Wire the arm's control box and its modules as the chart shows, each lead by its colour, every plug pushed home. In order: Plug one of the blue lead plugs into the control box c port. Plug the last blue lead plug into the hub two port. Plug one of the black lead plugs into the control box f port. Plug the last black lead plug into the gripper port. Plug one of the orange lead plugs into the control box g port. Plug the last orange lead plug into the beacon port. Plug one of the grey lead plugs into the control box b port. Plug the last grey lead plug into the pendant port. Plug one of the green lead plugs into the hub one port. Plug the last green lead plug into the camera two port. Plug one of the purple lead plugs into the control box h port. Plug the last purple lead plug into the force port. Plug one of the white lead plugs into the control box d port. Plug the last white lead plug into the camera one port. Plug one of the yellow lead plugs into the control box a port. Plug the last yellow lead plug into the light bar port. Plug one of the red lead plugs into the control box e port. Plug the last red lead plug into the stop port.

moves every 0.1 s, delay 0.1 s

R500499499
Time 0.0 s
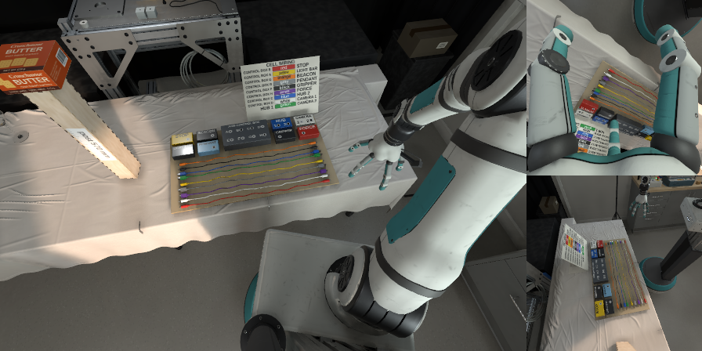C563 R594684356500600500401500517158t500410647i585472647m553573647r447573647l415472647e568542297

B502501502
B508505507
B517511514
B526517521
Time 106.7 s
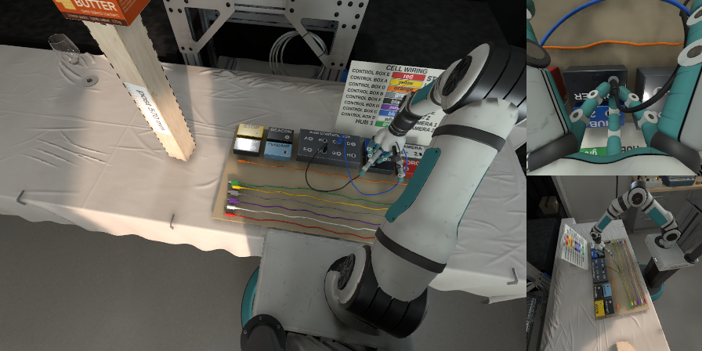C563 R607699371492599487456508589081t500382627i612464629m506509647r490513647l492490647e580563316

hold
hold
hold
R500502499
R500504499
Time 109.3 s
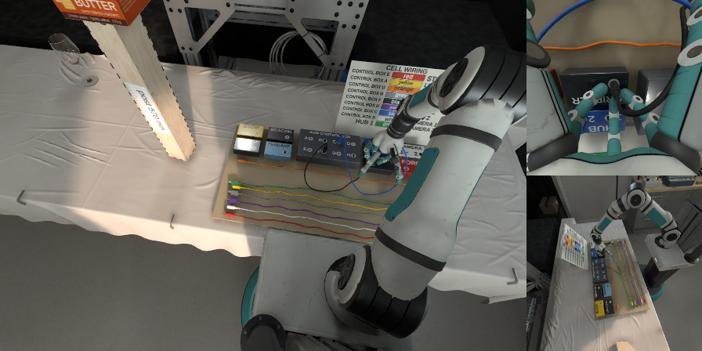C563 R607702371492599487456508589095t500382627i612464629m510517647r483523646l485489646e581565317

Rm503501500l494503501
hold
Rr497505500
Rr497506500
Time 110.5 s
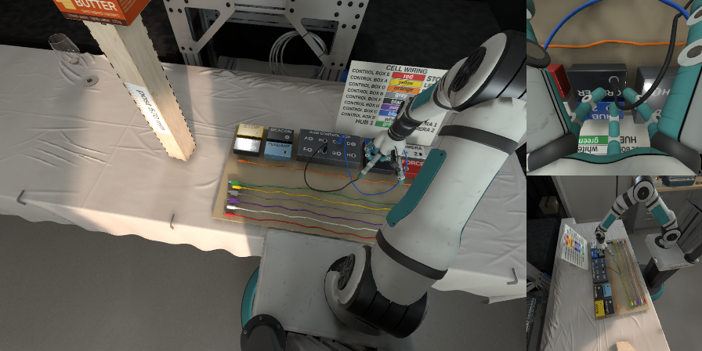C563 R606696369500600499455500589101t500382627i612464629m513518647r479529647l479493647e577556311

hold
hold
Rm496495500r494509501l506502500
Rr491513503
Rm496495500r491513502l506502500
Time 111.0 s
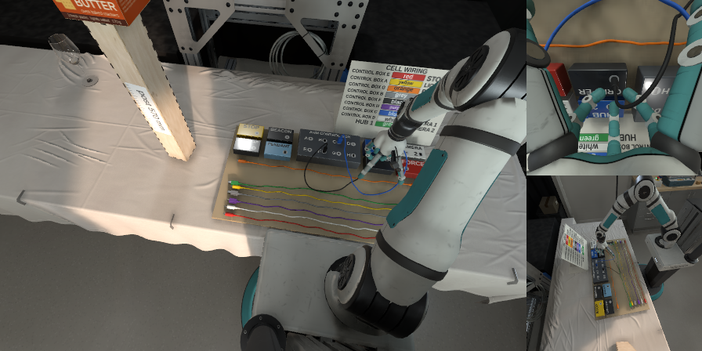C563 R606696369500600500456500590102t500382627i612464629m512516647r477532648l481494647e577555310

Rm496495500r491513501l506502500
Rm496495500r491513501l506502500
Rm496495499r491513500l506502499
Rm497495499r491513499l506502499
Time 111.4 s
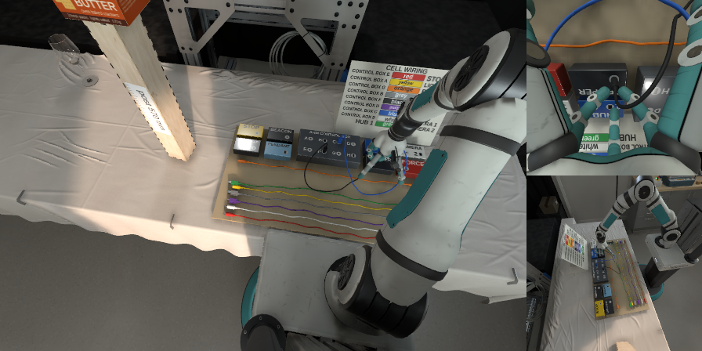C563 R606696369500600500456500590110t500382627i612464629m508511647r466546650l487496647e577555310

Rm497495499r490513498
Rm496494498r491512498l504501500
Rm495493497r493509498l506502499
R500500499m494492495r495507498l508503497
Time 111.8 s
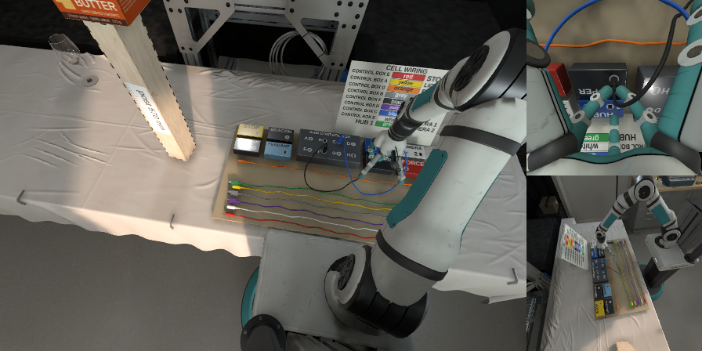C563 R606696369500600500456500590121t500382627i612464629m506508648r455562649l490496648e577555310

Rm493492494l509505495
Rm493493494l509506494
R500502499m493495495l507506495
R500503499
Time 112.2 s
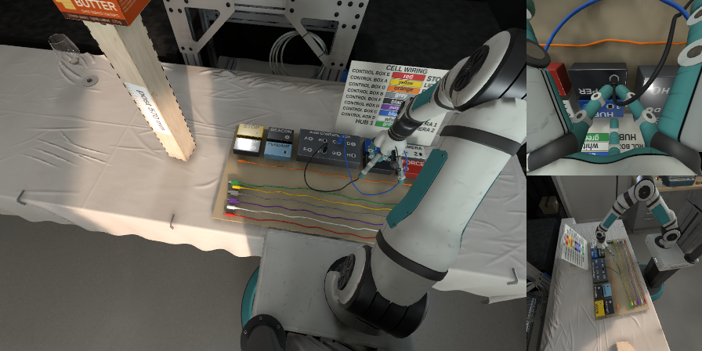C563 R606696369500600500456500590125t500382627i612464629m506507648r450569647l492496648e577555310

R500505499
R500507499
R499509500
R499511500m497500499l500502499
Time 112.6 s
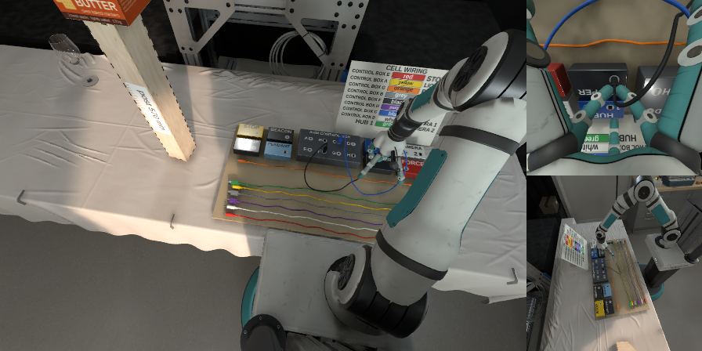C562 R606697370500600500456500590126t500382627i612464629m507507647r450569647l492496647e577556311

R499512499m496500499l500503499
R500512499m494500499l500505499
R501511499m492501499l501507499
R501510499m490502499l501510500
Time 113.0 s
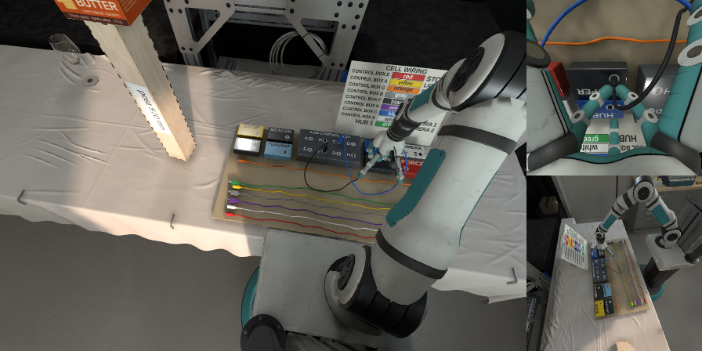C562 R607697371500600501455499590125t500382627i612464629m507506646r450569647l492495646e577557312

R501506498m489503500l502512499
R500502497
R499502498
Rm499496498l502499499
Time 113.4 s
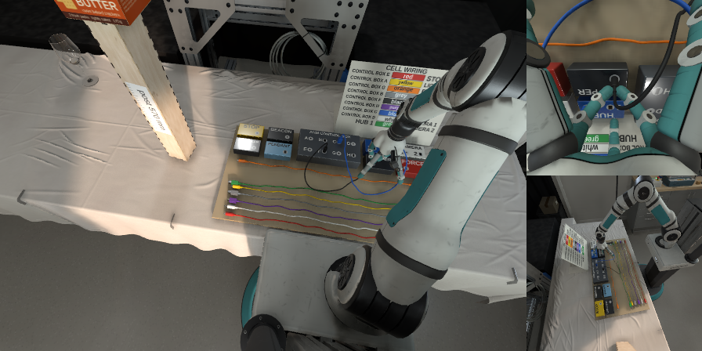C562 R607697370500600500456500590127t500382627i612464629m505509649r450569647l491498648e577556312

Rm503496498l504497498
Rm505496499l504496498
Rm503497498l504499497
Rm506504501l494497501
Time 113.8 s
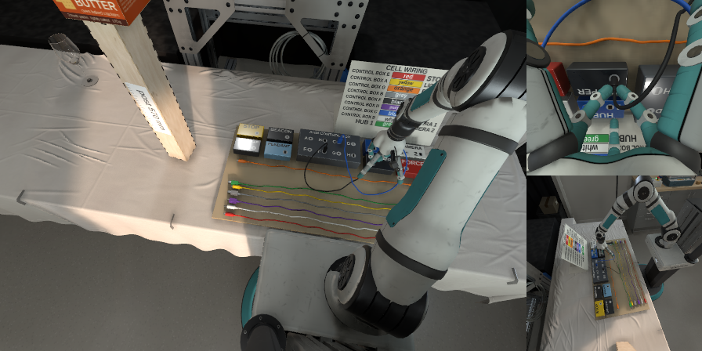C563 R606697370500600500456500590126t500382627i612464629m508507648r450569647l492495647e577556311

Rm504505501l494498501
Rm503506501l493499501
Rm502507500l493500500
Rm502506500l493500500
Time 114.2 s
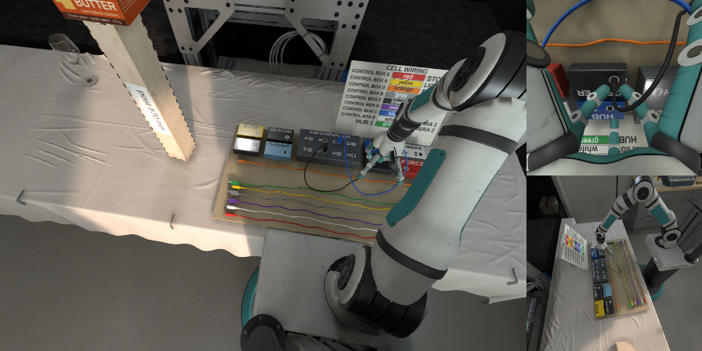C563 R606698369500600500456500590130t500382627i612464629m512511648r450569647l487493647e577556311

Rm501505500l494500500
Rm500503499
hold
hold
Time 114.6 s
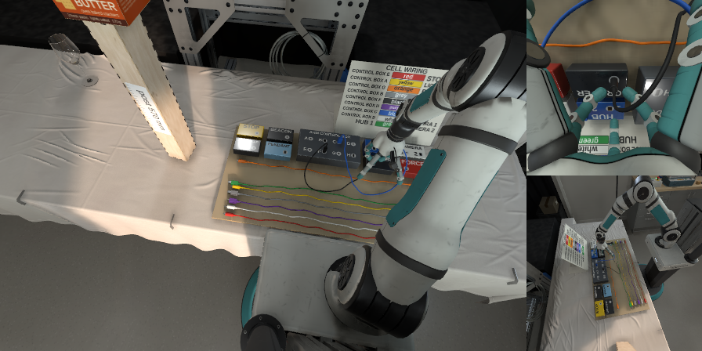C563 R606698369500600500456500590134t500382627i612464629m513517647r450569647l480493647e577556311

Rl499500500
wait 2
R501486501
R501471502
R503454503500503500500
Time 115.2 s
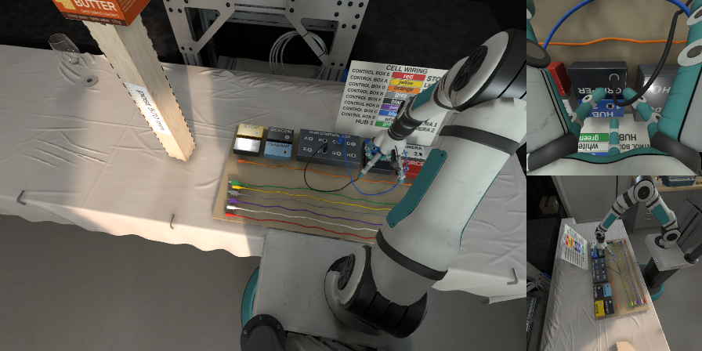C563 R606692370500600500456500590134t500382627i612464629m513518647r450569647l479493647e576553309

R507446501500508500500
R519453494500521500500
R530468484499535501500
R536483479498542501500
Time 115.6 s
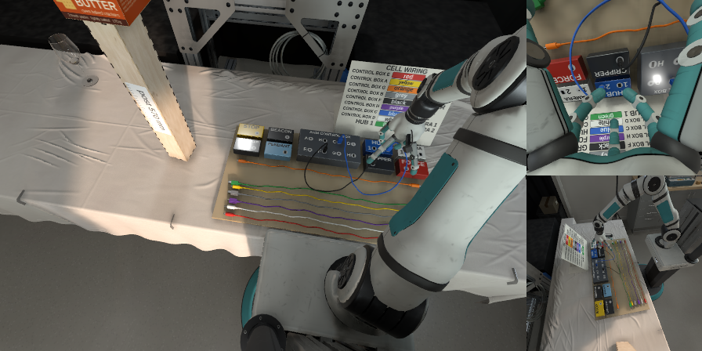C563 R612674369500600500476500597134t500382627i612464629m513518647r450569647l479493647e574547301

R538493478499544501500
R538501477499545501500
R538507477499545500500
R537520479499543500500
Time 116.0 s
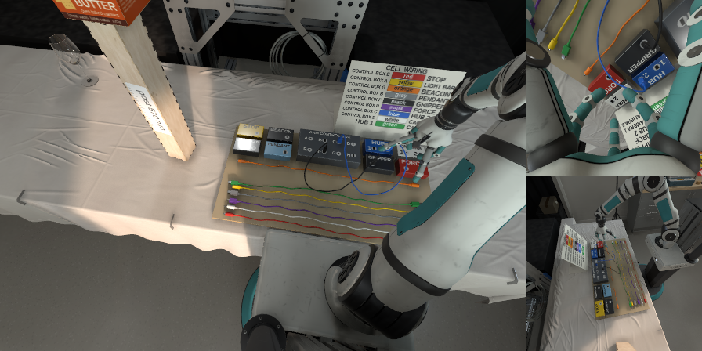C563 R628672360498600499541502591134t500382627i612464629m513518647r450569647l479493647e580546297

R535534480500540500500
R529543483500534501500
R522545487500526500500
R515536491500517500500
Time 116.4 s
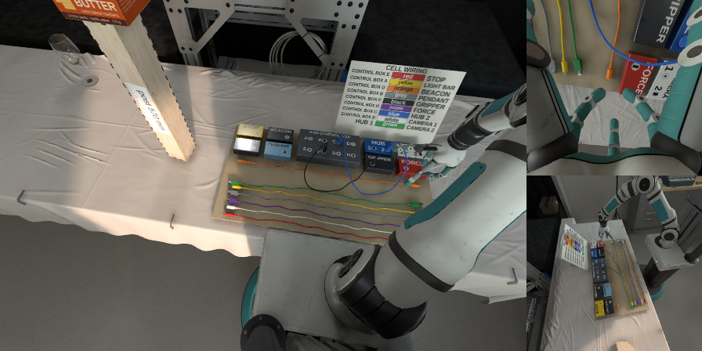C563 R642690352496600500585503553134t500382627i612464629m513518647r450569647l479493647e593556300

R508522494500510499500
R504509497501505499500
hold
R499499499
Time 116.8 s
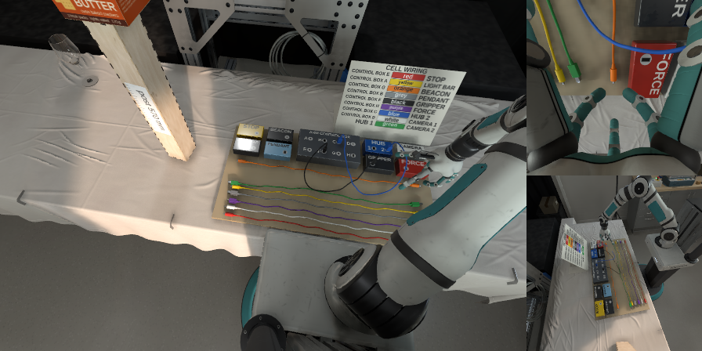C563 R645696350496600501590503544134t500382627i612464629m513518647r450569647l479493647e596560301

hold
hold
hold
Rm499499500r492510495l502501500
Rr491512494
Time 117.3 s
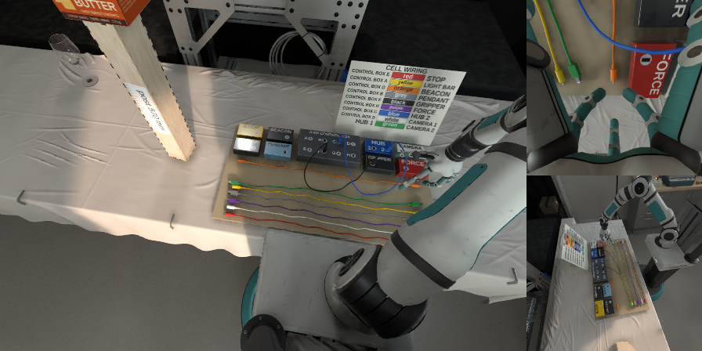C563 R645696350497600501589503545134t500382627i612464629m513518647r450569647l479493647e596560301

Rr491512493
Rr492512492
Rr492512491
Rr492511491
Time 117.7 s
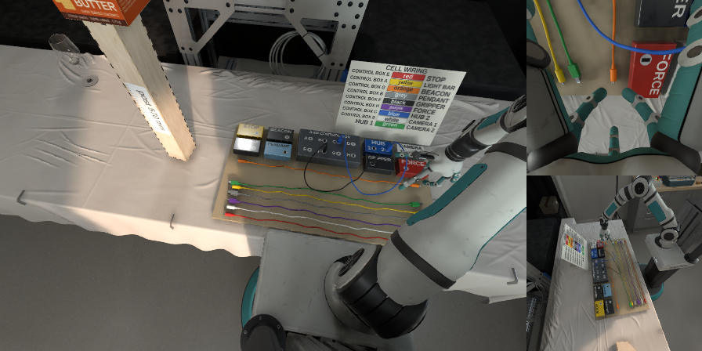C563 R645696350497600501589503545146t500382627i612464629m512517647r438585638l481494647e596560301

Rr494508493
hold
hold
R495504499501510501500
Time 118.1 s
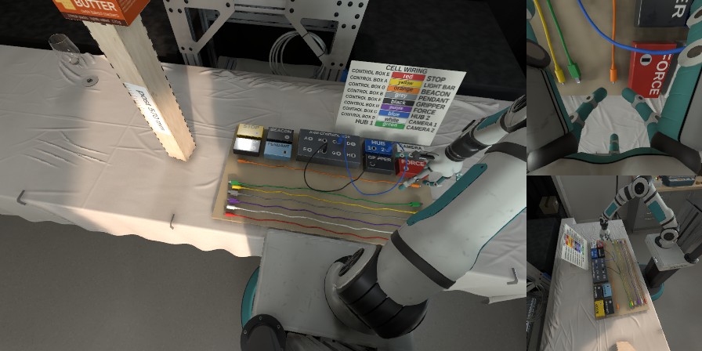C563 R645696350497600501589503545154t500382627i612464629m512517647r432594630l481494647e596560301

R490509499502521503500
R486513499503529504500
R485516499504531503500
R487522499504527502500
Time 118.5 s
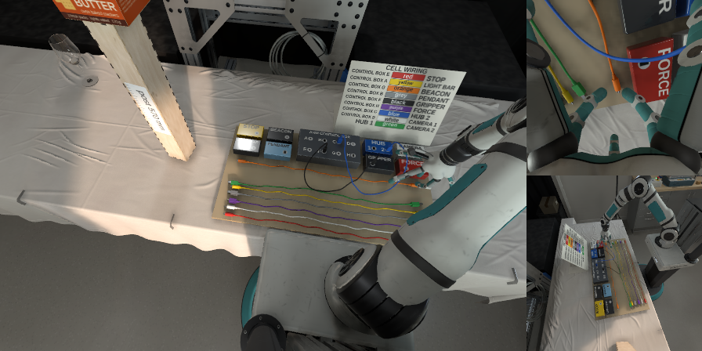C563 R640702350494600507599506508154t500382627i612464629m512517647r431595630l481494647e597561301

R490526499503520502500
R494522499502511501500
R498515499
R499506498
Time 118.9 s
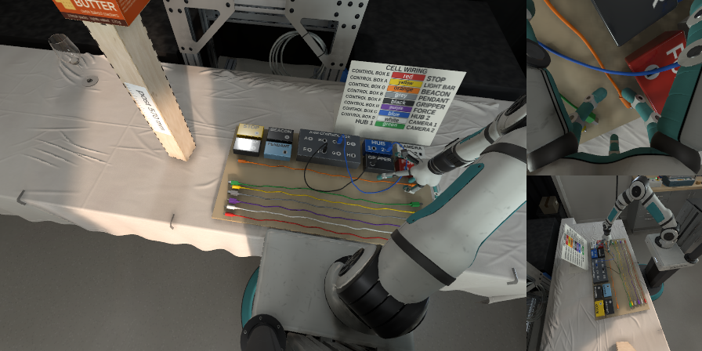C563 R637710350494599510599507489154t500382627i612464629m512517647r431595630l481494647e599564303

R499501496
R498499492501500501500
R498499488
R498499488501500500500
